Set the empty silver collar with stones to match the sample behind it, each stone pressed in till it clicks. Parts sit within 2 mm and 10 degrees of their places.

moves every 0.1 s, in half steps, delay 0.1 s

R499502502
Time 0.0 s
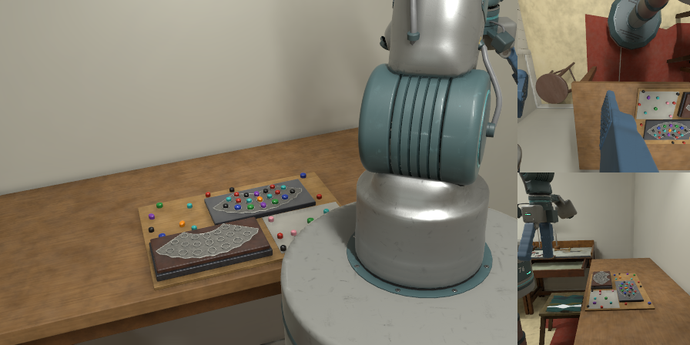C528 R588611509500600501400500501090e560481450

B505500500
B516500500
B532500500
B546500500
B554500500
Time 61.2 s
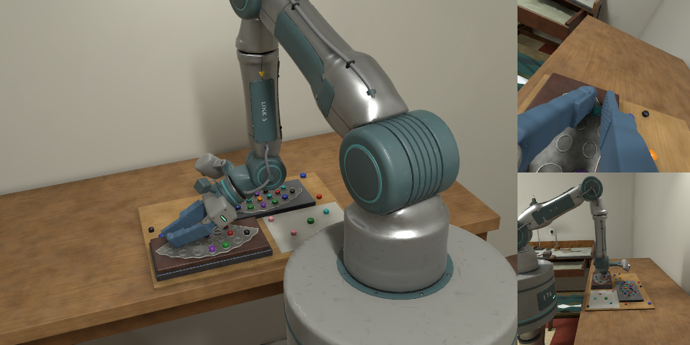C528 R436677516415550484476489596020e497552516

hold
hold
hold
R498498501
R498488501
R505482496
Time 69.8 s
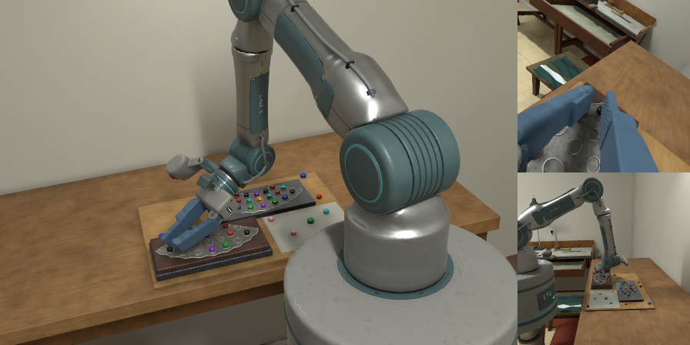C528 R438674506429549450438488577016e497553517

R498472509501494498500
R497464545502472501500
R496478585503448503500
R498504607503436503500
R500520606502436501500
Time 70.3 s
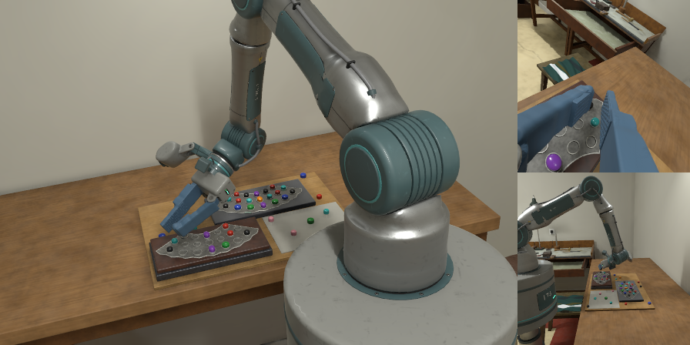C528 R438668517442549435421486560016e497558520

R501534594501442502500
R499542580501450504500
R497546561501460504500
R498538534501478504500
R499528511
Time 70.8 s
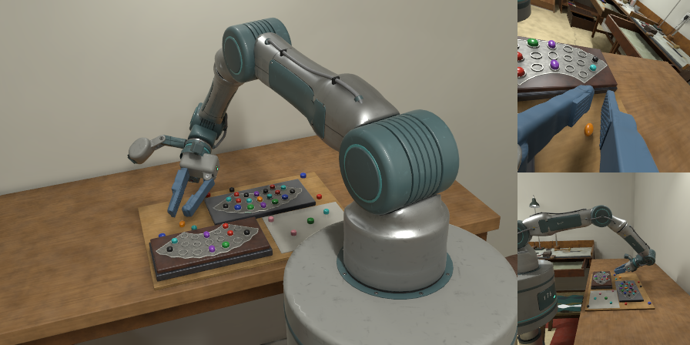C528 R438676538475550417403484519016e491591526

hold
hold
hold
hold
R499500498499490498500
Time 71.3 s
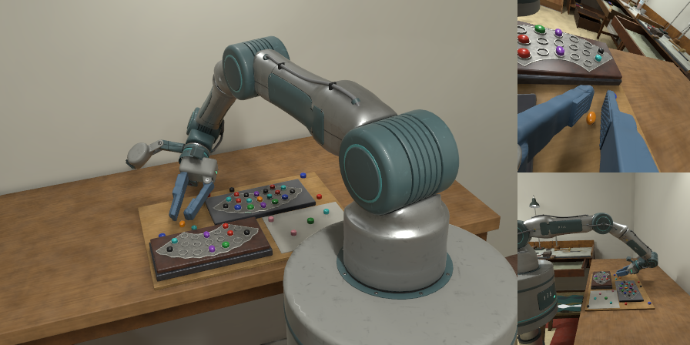C528 R438679538475549417403483519016e491592526

R501496498499480498500
R501494496500474500500
R501494496500476500500
R499504496
R499514498498494501500
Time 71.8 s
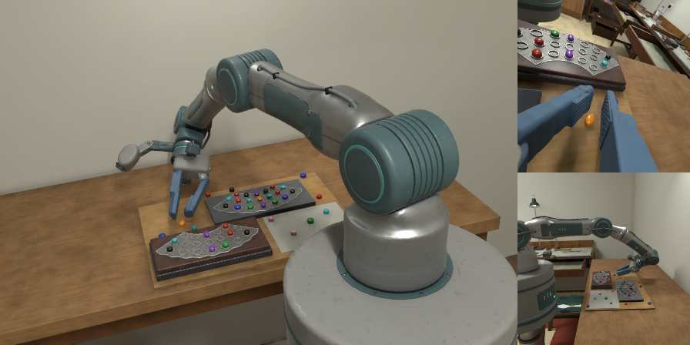C528 R439677538490550414401484503016e488597525

hold
R500508500500500500500
R498502501
hold
hold
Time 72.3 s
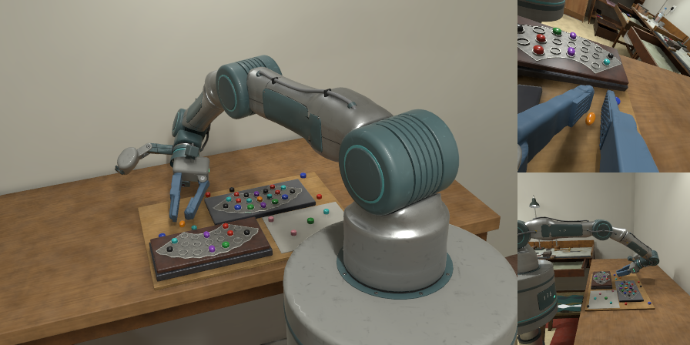C528 R439679538490549414401484502016e487600524

R497510503500508500500
R498518507500514500500
R498520507500512500500
R499518502
R498518501
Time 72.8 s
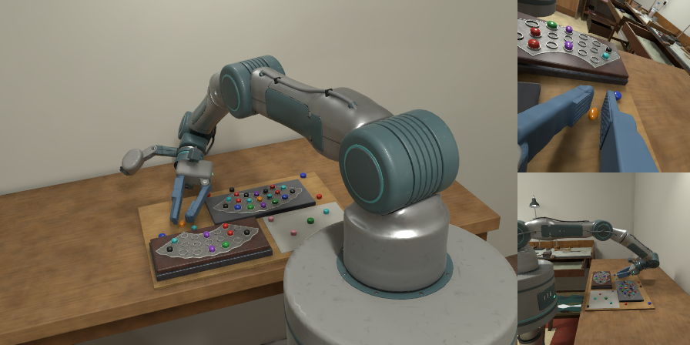C528 R438682539484549414402484509016e489601525

R500516500
hold
hold
R498506501
hold
hold
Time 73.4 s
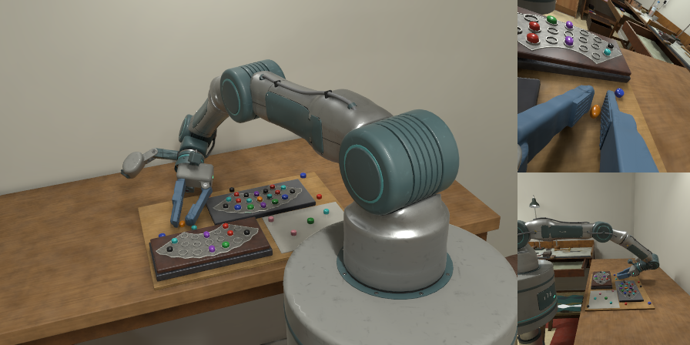C528 R438683539485549414402484509015e489603525

R498508501500500500492
hold
hold
hold
R498504499
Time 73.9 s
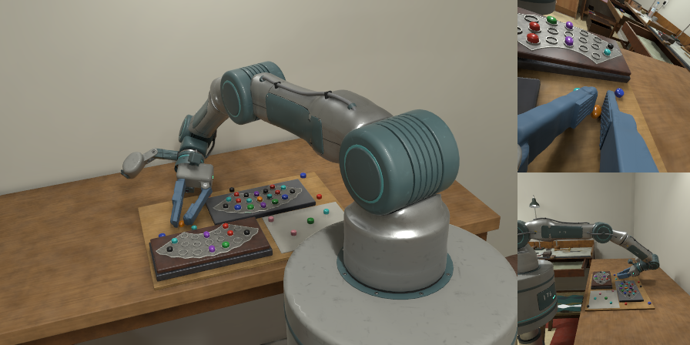C528 R438683539485549414402484509011e489604525

R499492498
R502476493502500499490
R513458480502494499500
R525450459499486498500
R540456438499478496500
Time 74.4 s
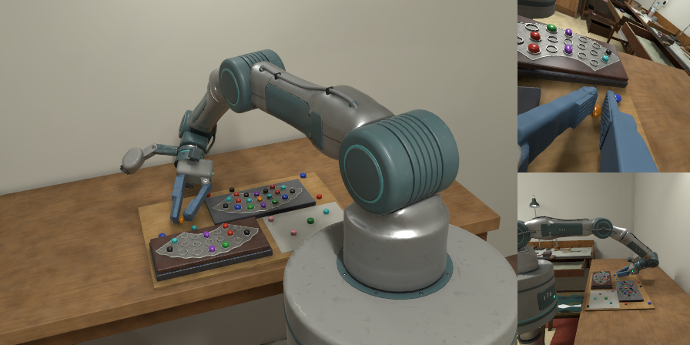C528 R440679537485549414402484508011e489595525

R552466422499472496500
R556480414501470496500
R558488414501468496500
R555500419500470494500
R549508427498472494500
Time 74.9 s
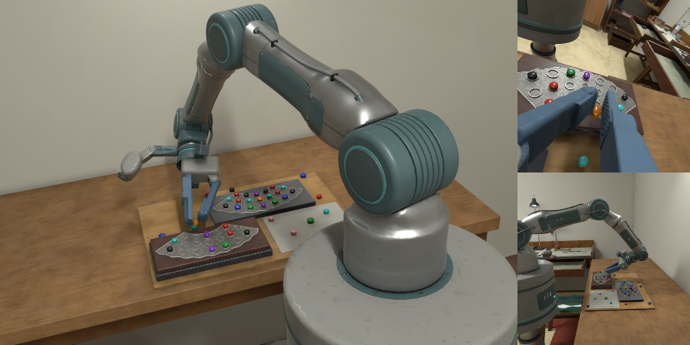C528 R452671518505550414402486486011e486573519

R531516455499482496500
R511520482
R502516499
hold
hold
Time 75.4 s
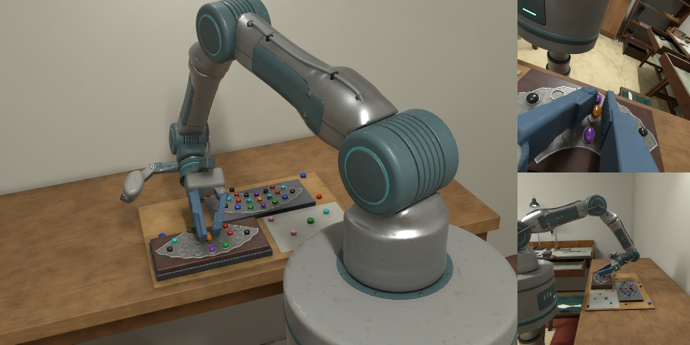C528 R459674509518549415404489474011e483570516

hold
R498506499
R498510499
R498514499
R498512501500502500500
R498510501
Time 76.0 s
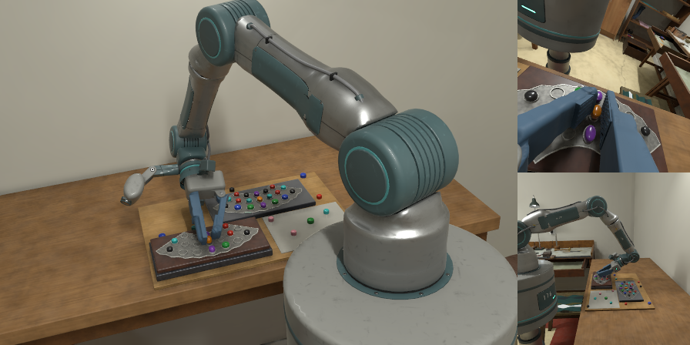C528 R459676508518549415404489474011e483571516

R498508501
R498508501
hold
hold
R498502501
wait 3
R498502501500500500510
R498502501500500500505
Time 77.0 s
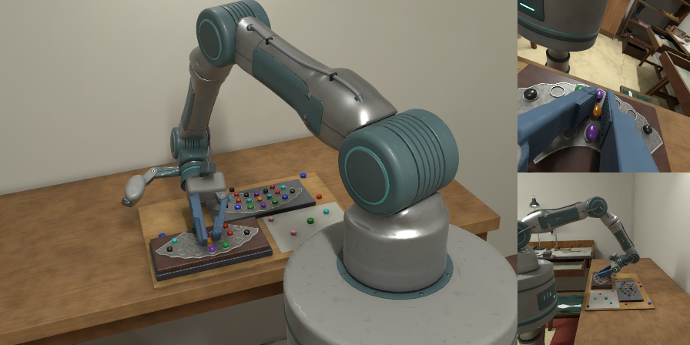C528 R459676508517549415404489474011e483572516

hold
R500504500
R502502499
R500494500
R501486504
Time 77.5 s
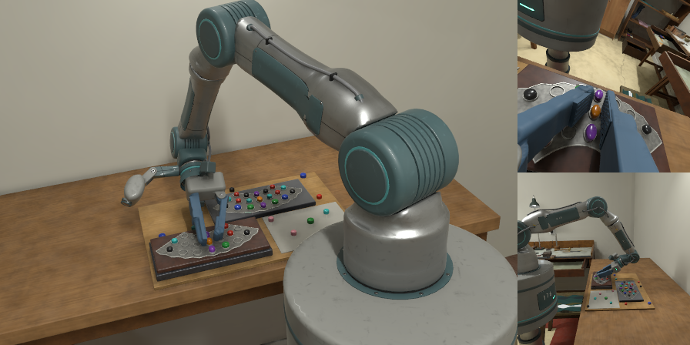C528 R459676508517549415404489474016e483572516

R506484513
R510488520
R509502516
R504512507
R500520500
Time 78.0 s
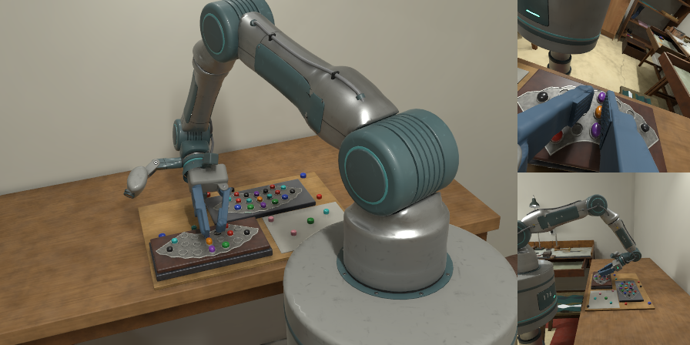C528 R460673511517549415404489475016e484571517

R500520500
hold
hold
R499496498
R506476498
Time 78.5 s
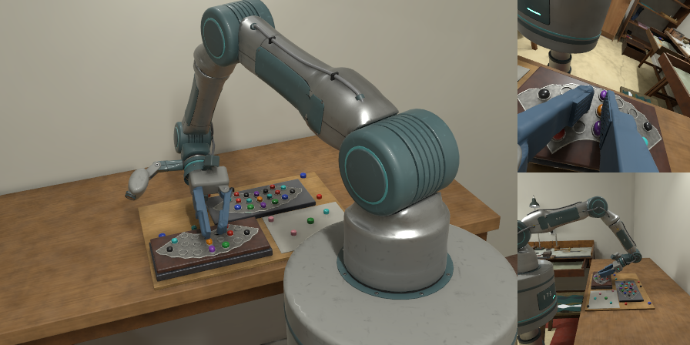C528 R460674512517549414404488475016e484571518

R534466502
R567470509501500502500
R591484512
R597496511499500502500
R599506510499500502500
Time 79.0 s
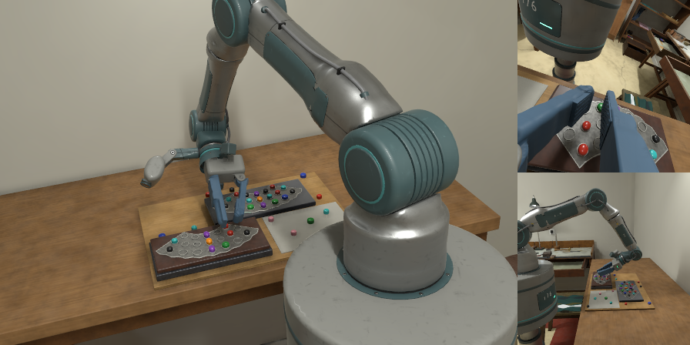C528 R472668513516550415404488475016e492563519

R599510510
R600514512501500502500
R600516512
R600518512501500502500
R597522511
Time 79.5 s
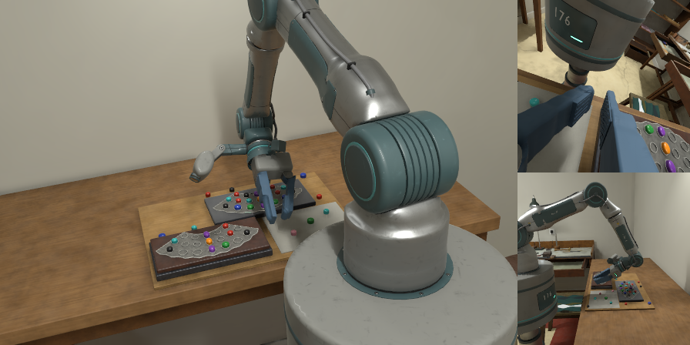C528 R497670516514550414404485476016e507559524

R588530509499500502500
R573536507
R545534505
R516528504
R500516500
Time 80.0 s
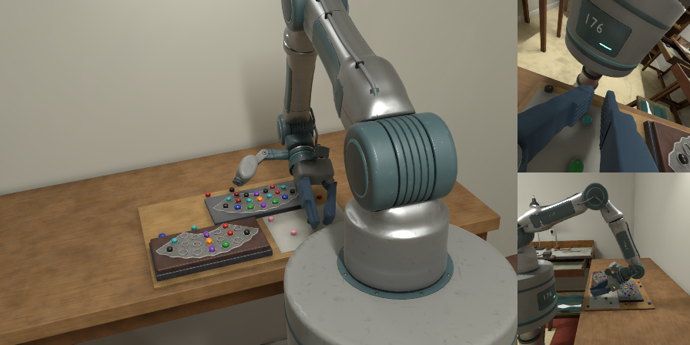C528 R518677518512549414404483477016e520563530

R498508499
hold
hold
R494510502
R493518504
R495522504
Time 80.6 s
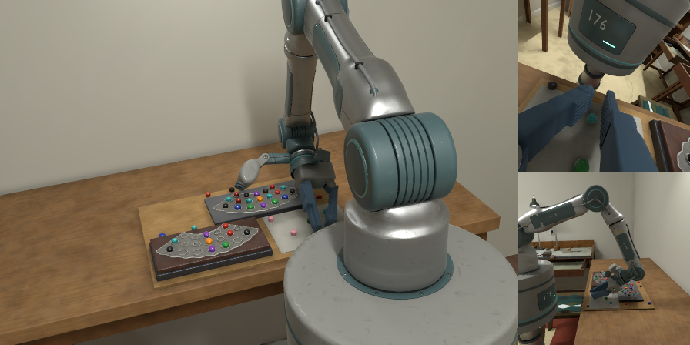C528 R518679518513549414404484476016e519565531

R497518503
R498516501
R498514501
hold
R498506499
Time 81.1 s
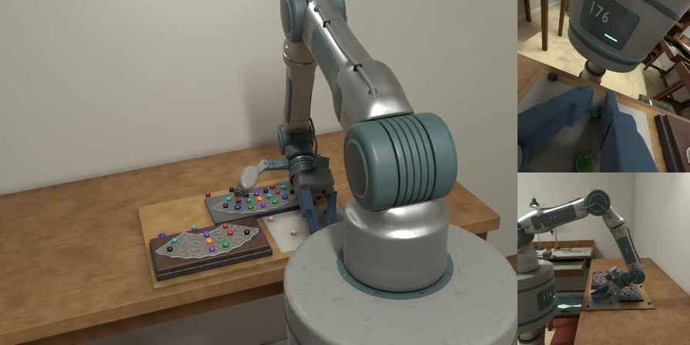C528 R517683519513549414404484476015e519569532

R498506499500500500503
R498506499500500500503
R498506499501500502503
hold
hold
hold
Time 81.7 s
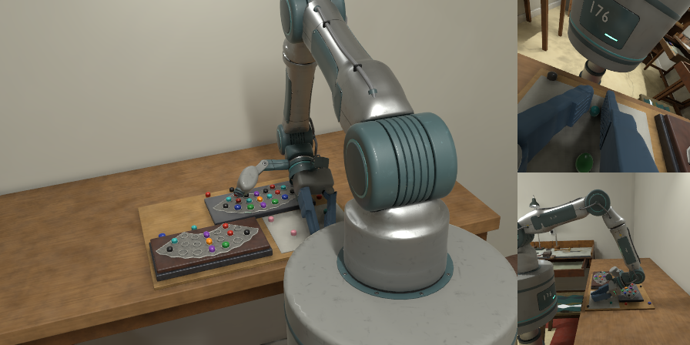C528 R517683519513549414404484476016e519569532

hold
R500506500500500500490
hold
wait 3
R498506499500500500496
R498496499
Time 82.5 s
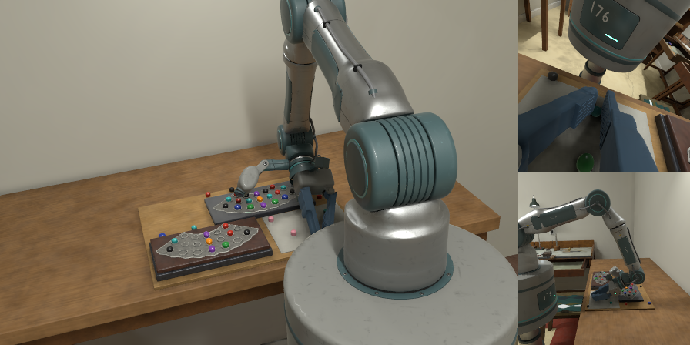C528 R517683519513549414404483476011e519569532

R496482499502498499500
R480464502502488499500
R455452503499472498500
R425454506499454496500
R402464506501440496500
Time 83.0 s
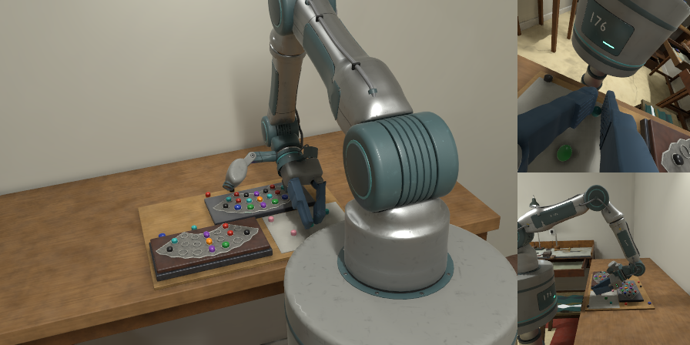C528 R509674519528550418410485460011e508563526

R388478508501432496500
R381488508501430498500
R386500509503432497500
R398508507503436497500
R425516506501452498500
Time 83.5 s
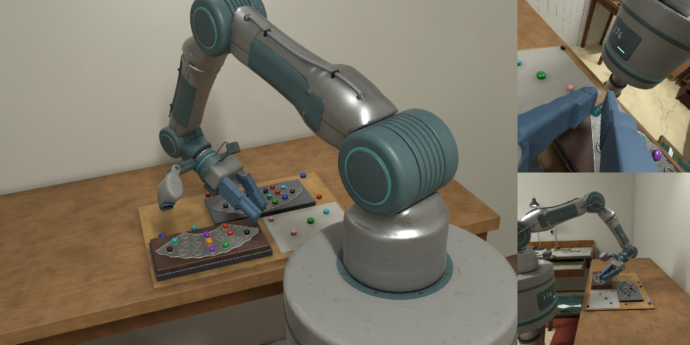C528 R481671521571550450448489415011e476567509

R463520503
R492520502
R505514503501502502500
hold
hold
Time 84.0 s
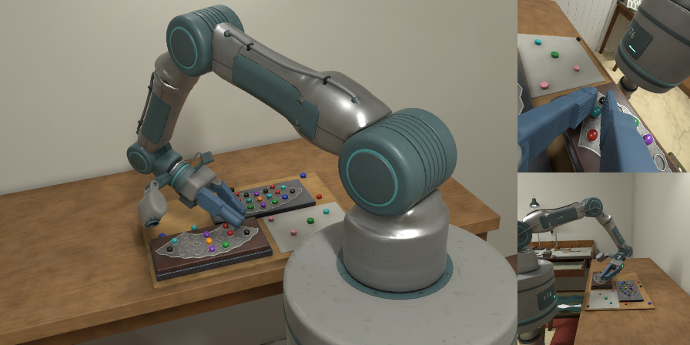C528 R477674522575550457457489411011e471571507

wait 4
R500502500
hold
hold
R500506500
R500510500
R500512500
R498512501
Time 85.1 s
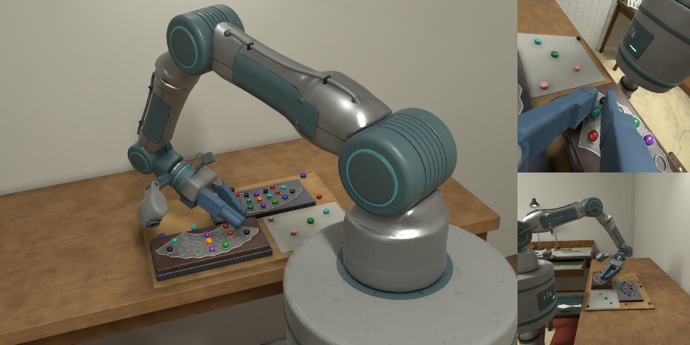C528 R477675521575550457456489411011e471571507

R498510501
R498510501
R500506500
hold
hold
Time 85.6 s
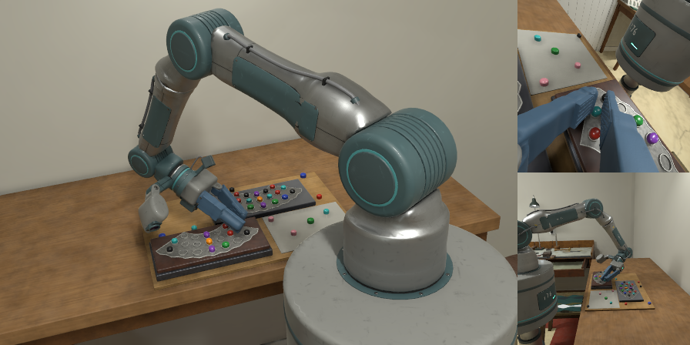C528 R477677522575550457456489411011e471573507

R500502500500500500510
R500502500500500500505
hold
hold
R498498501
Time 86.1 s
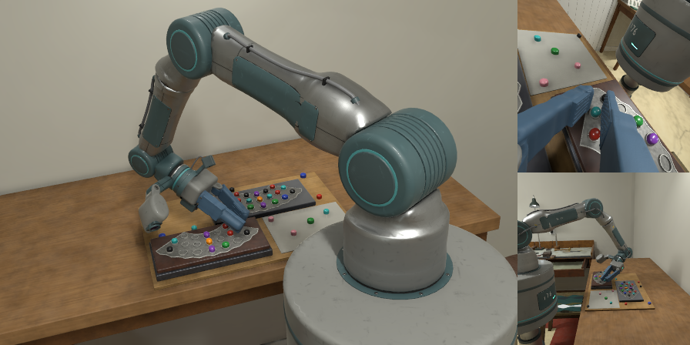C528 R477676521575550457456489411016e471573507

R498492501
R498486507
R495484518
R494492523
R494504516
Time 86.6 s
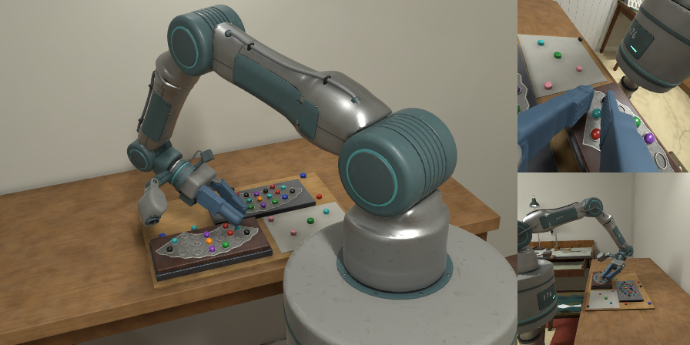C528 R476673524575550457456489411016e472572507

R498514507
R498520501
R500522500
hold
hold
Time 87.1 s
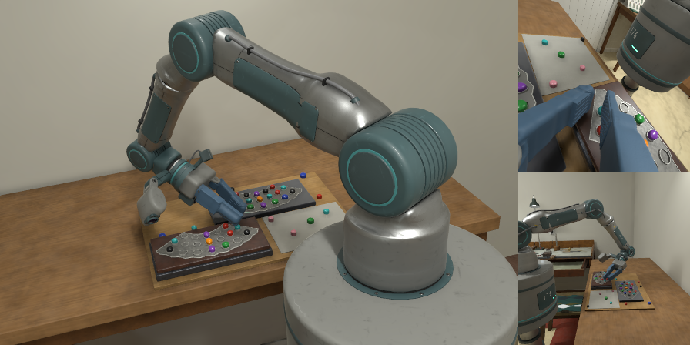C528 R476674525576549457456489411016e471574508

R502496499502500501504
R511474501
R544464508501500502500
R580474516
R604492521498500501500
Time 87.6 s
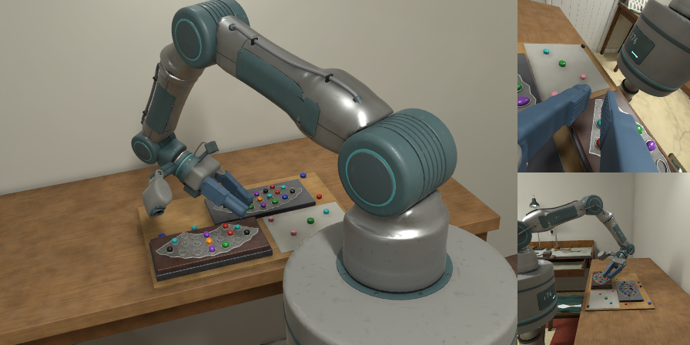C528 R482669526575550457456489411020e474568508

R609506522
R608518520
R606524521498500501500
R597532519
R584540517
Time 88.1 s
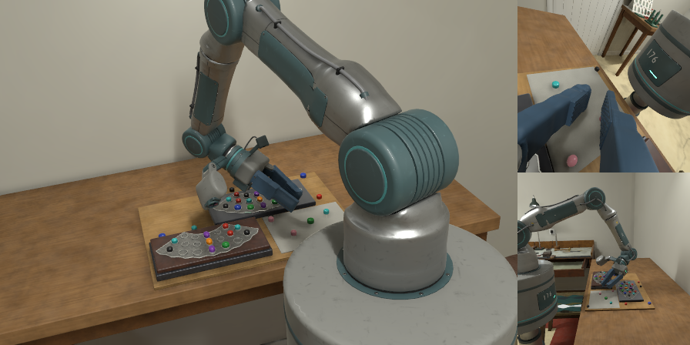C528 R511673532575550456456487411020e490562517

R551538510499498498500
R518528505
R498516501
hold
hold
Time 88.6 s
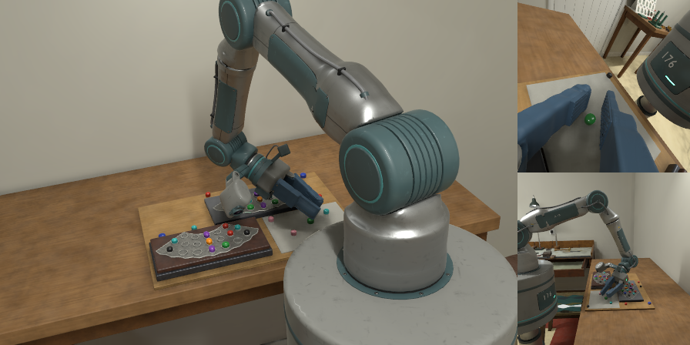C528 R518678533575549456457487411020e492566521

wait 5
R494510502
R490518503
R492522500
R496520499
R498516501501500502500
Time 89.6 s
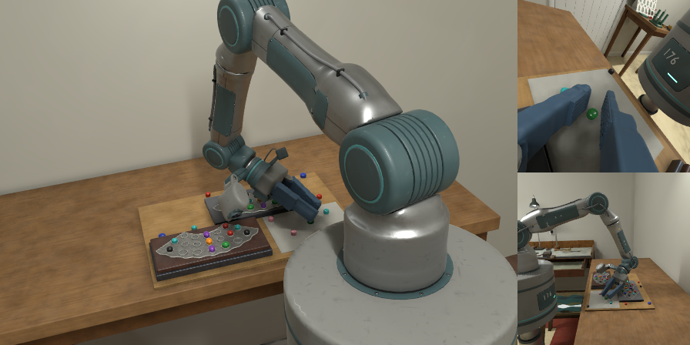C528 R517681533575549456457487411020e492568521

R498514501
R500510500
hold
hold
R498504501500500500489
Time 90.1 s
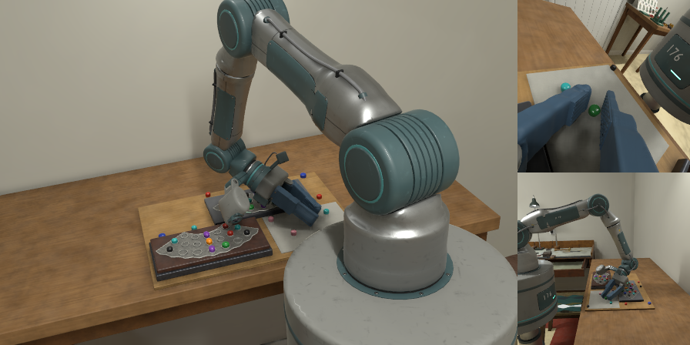C528 R517683533575550456457487411019e491570521

hold
hold
hold
hold
hold
R498494499
